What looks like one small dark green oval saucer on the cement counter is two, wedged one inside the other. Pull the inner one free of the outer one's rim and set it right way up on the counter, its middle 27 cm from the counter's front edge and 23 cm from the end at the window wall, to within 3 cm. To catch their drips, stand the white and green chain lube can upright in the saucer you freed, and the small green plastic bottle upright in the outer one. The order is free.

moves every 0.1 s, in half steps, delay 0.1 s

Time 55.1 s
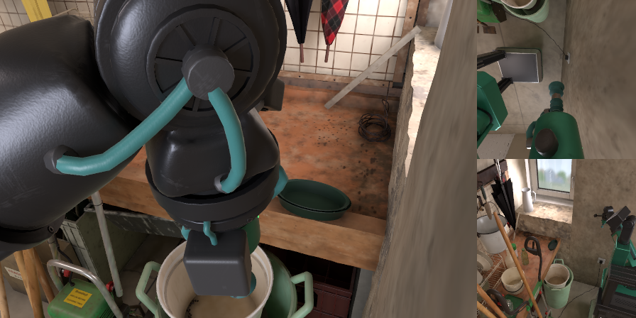C536 R500560291506599510599495490040e475523281

hold
R502506510500500498500
R507514526500500496500
R512528546502500492500
R517538563501500486500
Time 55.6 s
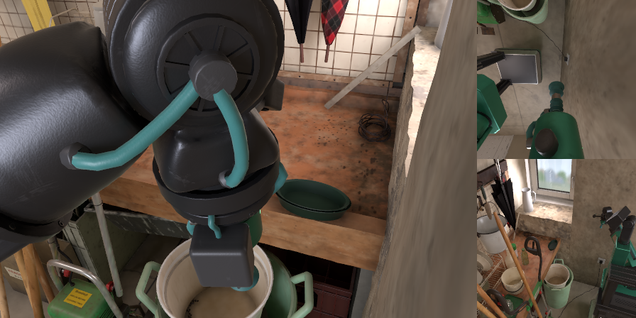C536 R501563296509599510599492490040e475526285

R519548577503500482500
R520550585507502478500
R522552587509502478500
R522554591509500478500
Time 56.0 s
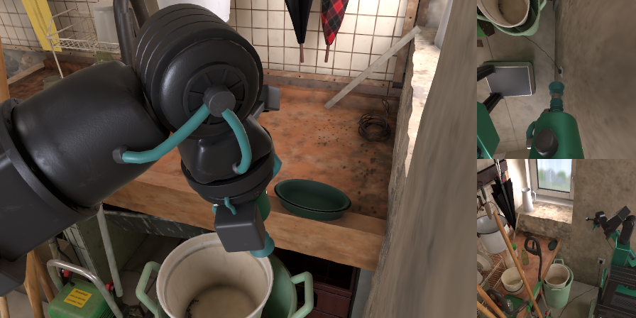C536 R505574314523596513597478489040e473536298

R522552589507500484500
R522552587508500490500
R524552587508500496500
R524554589506498500500
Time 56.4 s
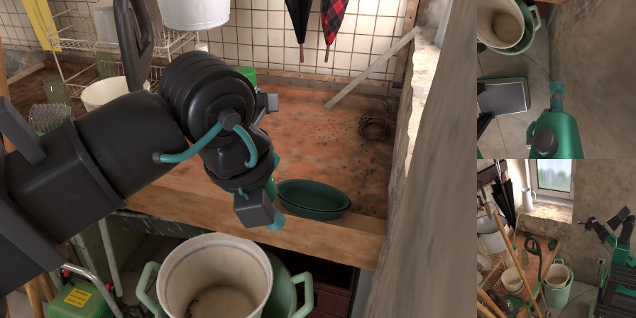C536 R510585333531593518595470487040e474546312

R522552589504498502500
R522552589504500502500
R522552589506500502500
R522554587
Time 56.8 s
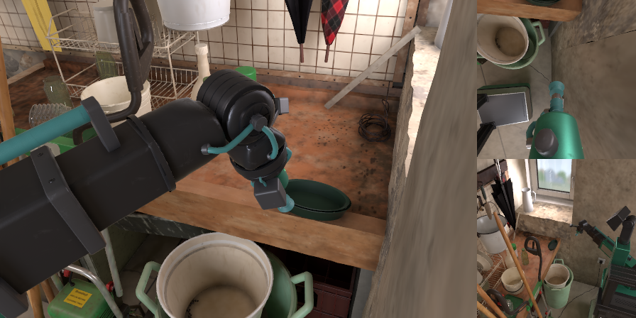C536 R515595350530593520595472487040e479553324

R522554587504498500500
R524554589504498500500
R524552587504500502500
R522552587504500502500
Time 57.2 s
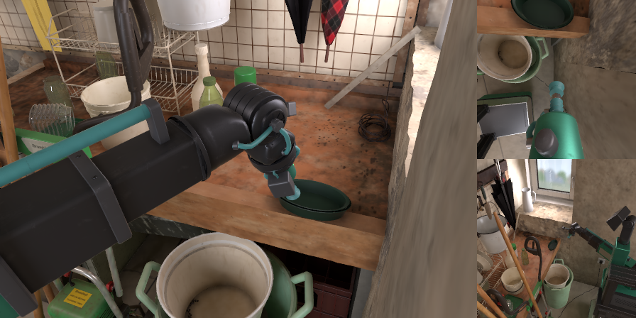C536 R520608371530593524595473487040e486565344

R522552589504498502500
R522552587504498500500
R522550585504500500500
R519548579
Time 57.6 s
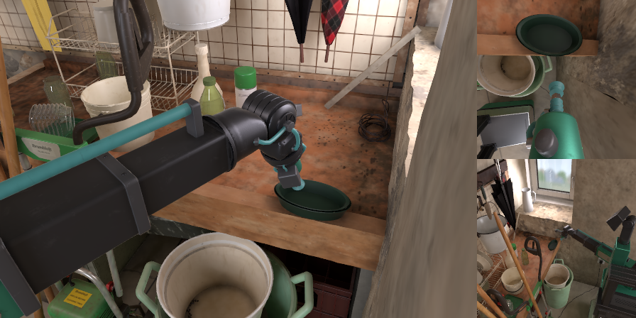C536 R525619389529592526596473487040e492575360

R517538565502500502500
R512528548
R507516528502498500500
R502506512
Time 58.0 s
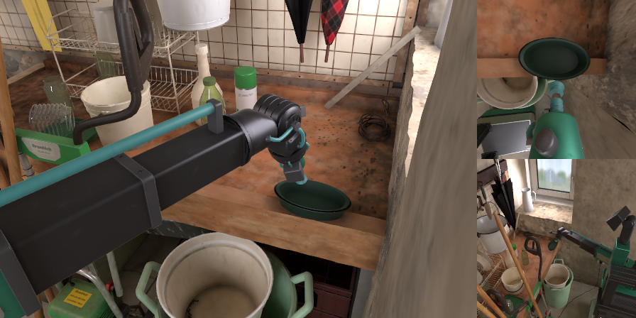C536 R527626400528592527596474487040e496580370

hold
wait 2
R500502500
R504508502496500504500
R508518506490500510500
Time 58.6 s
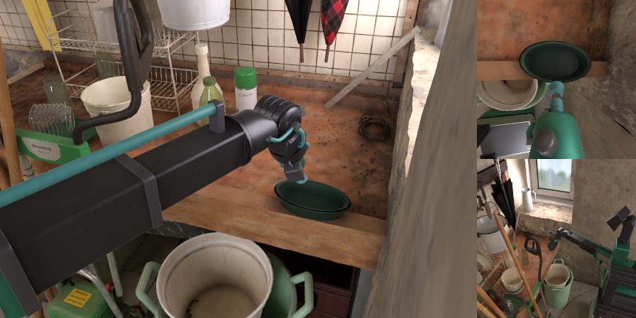C536 R527626401528592527596474487040e496581371

R512530511485500515500
R517538515481500519500
R519542517479500523500
R519542515479500523500
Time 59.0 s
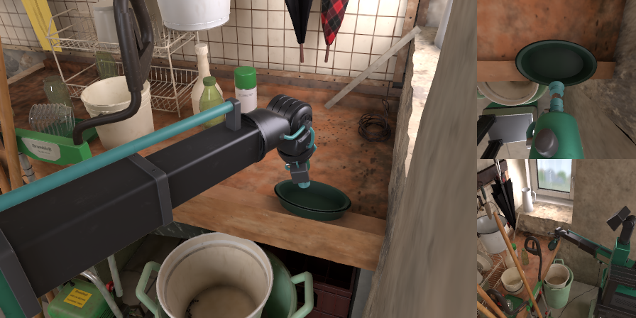C536 R530632403519597518598483489040e503584377

R517542515479500521500
R515540515481500519460
R510538512487500515500
R506538506492500508500
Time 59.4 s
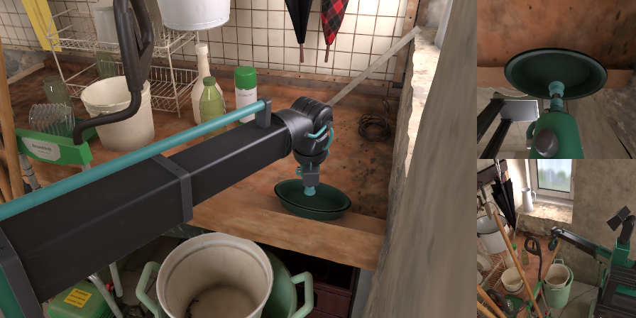C536 R534642407502600502600498491040e515592389

R502534500
R502530500
R500522500
R500516500
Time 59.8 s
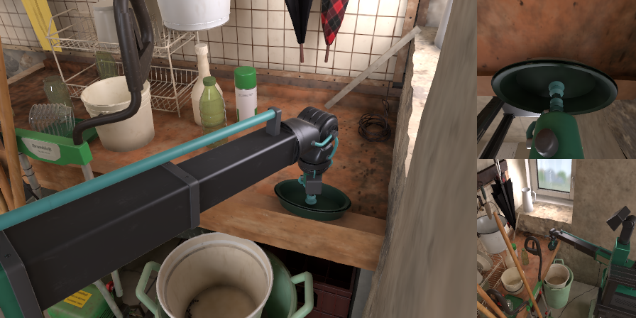C536 R534648407500600500600500491000e517597390

R500508500
hold
hold
R500498500
R500492500
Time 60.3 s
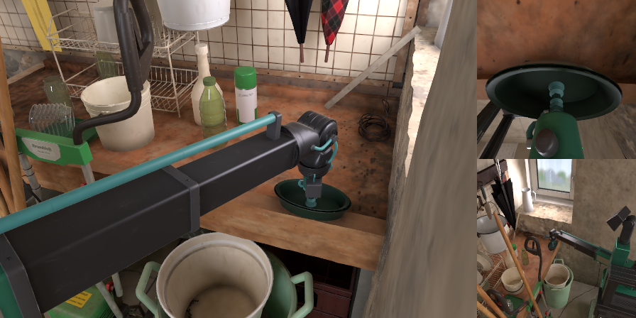C536 R534650407500600500600500491000e517598390

R500482500
R500474500
R500464500
R500456500
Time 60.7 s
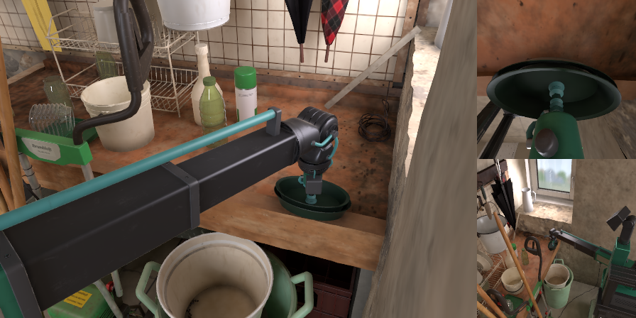C536 R534647407500600500600500491000e517596390

R500456500
R500468498
R500484500
hold
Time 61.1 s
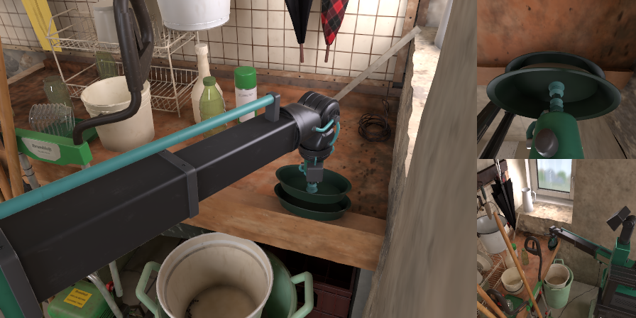C536 R534638407500600500600500491000e516588390

hold
hold
R500488508
R503482520
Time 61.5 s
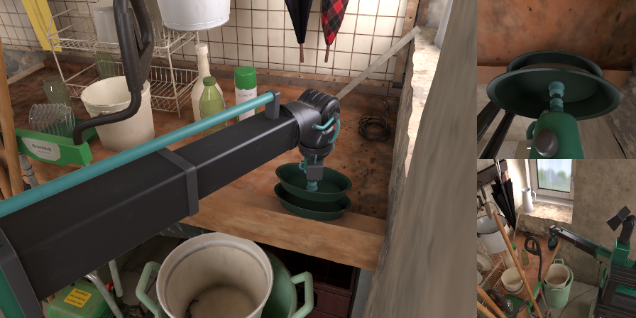C536 R534638407500600500600500491000e516588390

R504492544500498500500
R507508570500496500500
R508516592500492500500
R508518602500490500500
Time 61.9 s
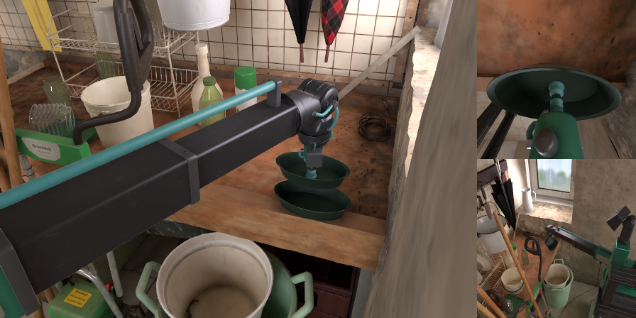C536 R536637421500600500600500494000e518587403

R508518604500490500500
R508518604500490500500
R508518604502490500500
R508518604502490500500
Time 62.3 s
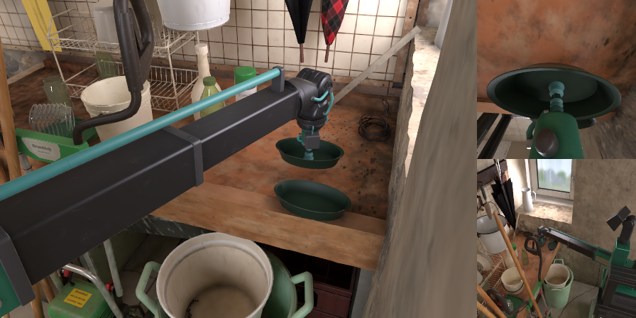C536 R538642443500600500600500502000e521591424

R508518602500492500500
R508520598500492500500
R505530578500494500500
R504538550
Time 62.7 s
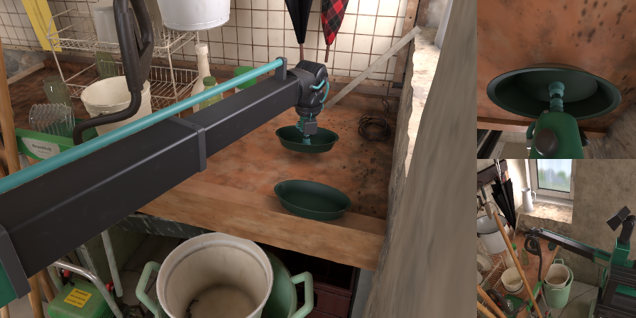C536 R539646463500600500600500507000e524596443

R503540524502498500500
R500534506
R500524500500500500500
R500516500
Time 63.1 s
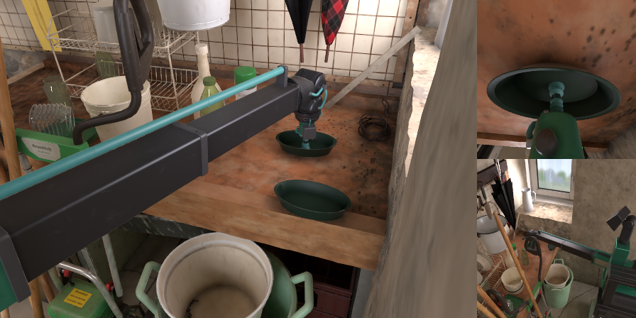C536 R540654466500600500600500508000e524602446

hold
hold
hold
R500502498500500500530
hold
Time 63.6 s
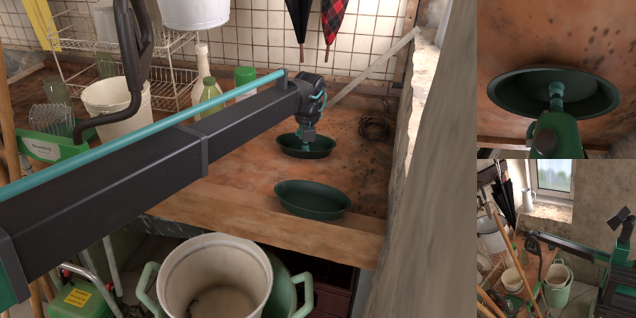C536 R540655466500600500600500508000e524603446

hold
hold
R500500500
hold
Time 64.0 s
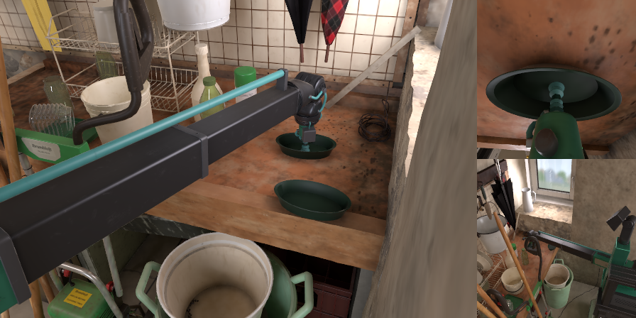C536 R540655466500600500600500508040e524603446

R500490500
R500474500
R494452504504500498500
R486430511508500494500
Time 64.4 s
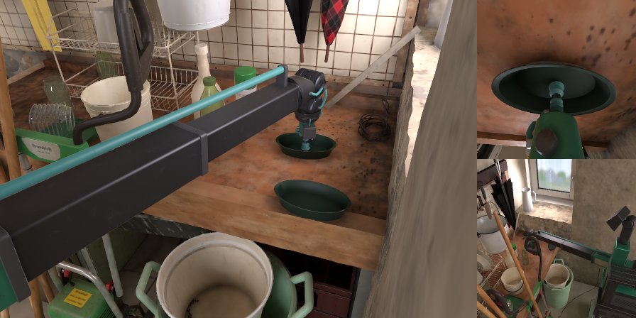C536 R539650466500600501600499508040e524599446

R473418523516500489500
R457420536521500485500
R448428544527500481500
R444434548529500481500
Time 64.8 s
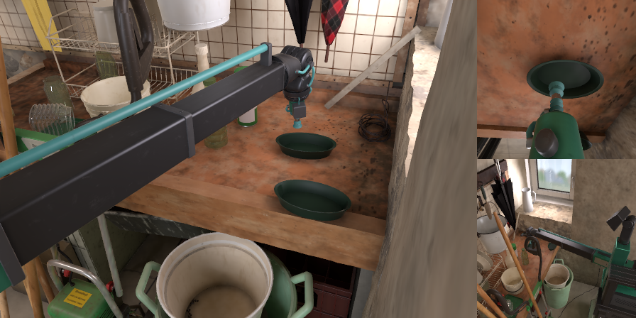C536 R533635472509599513599490507040e516588446

R442438548529500485500
R440434553529498487500
R438436553524498491500
R440434553516498499500
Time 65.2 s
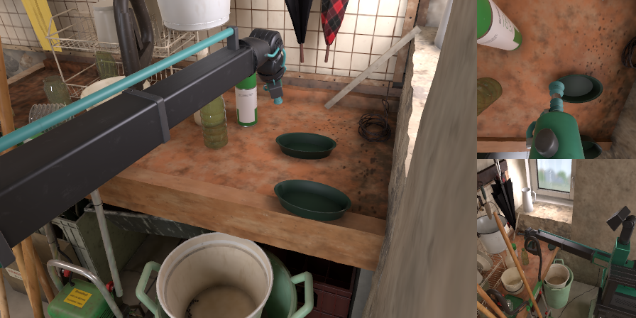C536 R519620484520592534597477504040e496575446

R440434553510500504500
R440436553506500506500
R438438553504498506500
R444440548502498506500
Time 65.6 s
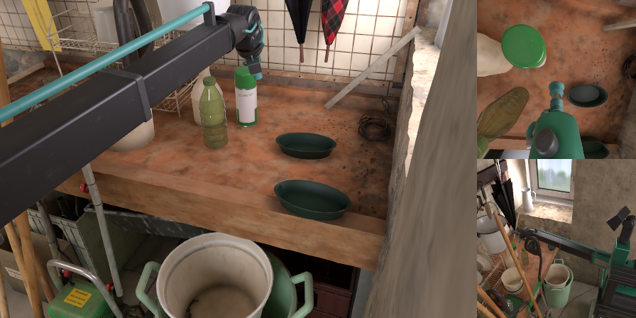C536 R506606495517590539598480504040e486563454

R456450538502498504500
R467464527
R481480517502500502500
R492492506
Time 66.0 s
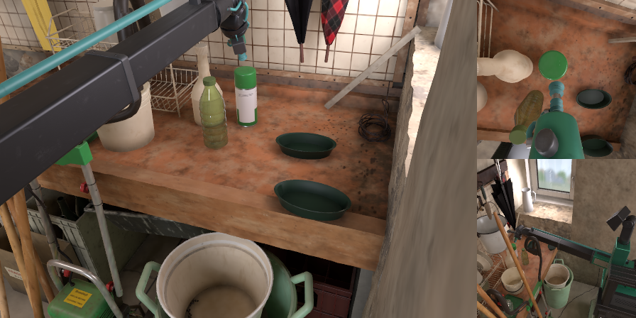C536 R498598502515590541598482504040e480556460

hold
hold
hold
R502504504494500502500
R502510508488500506500
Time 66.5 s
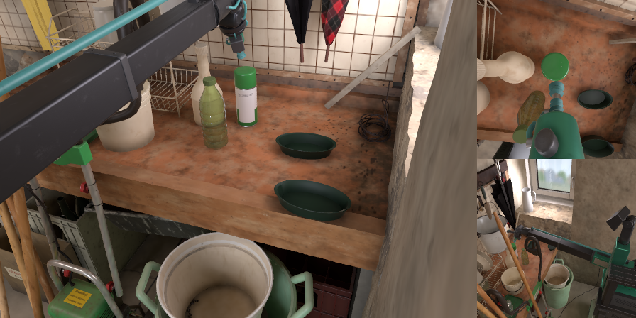C536 R498598502514590541598483504040e480556461

R505518514482498509500
R505524516476498511500
R507526518475500513500
R507526518474500511460
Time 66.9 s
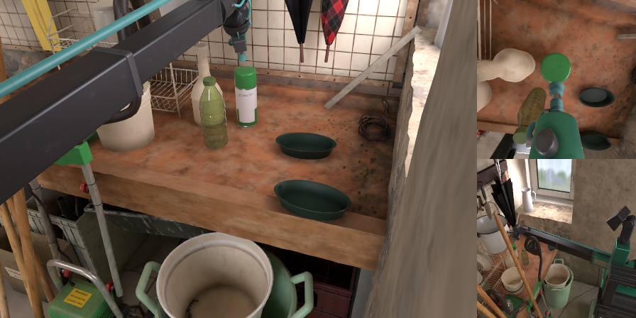C536 R499601504509595530599489507040e484557468

R505526514478500511500
R502524510482500509500
R502526506490500504500
R502526502
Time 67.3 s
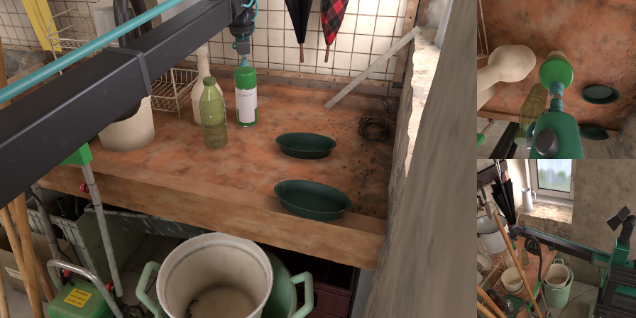C536 R500608508501599513600498507000e489562479

R500520500
R500514500
R500508500
hold
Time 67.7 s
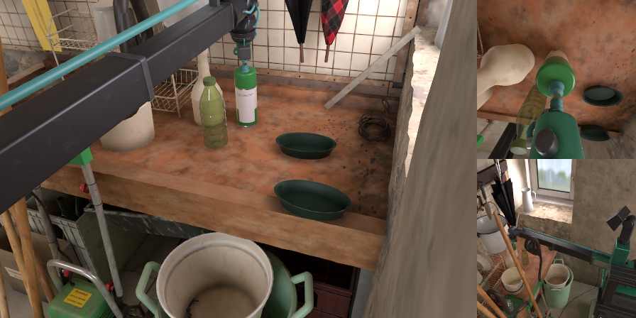C536 R500611508500599513600499508000e489564480

hold
R502486498500500500500
R504470490
R513456467500500500500
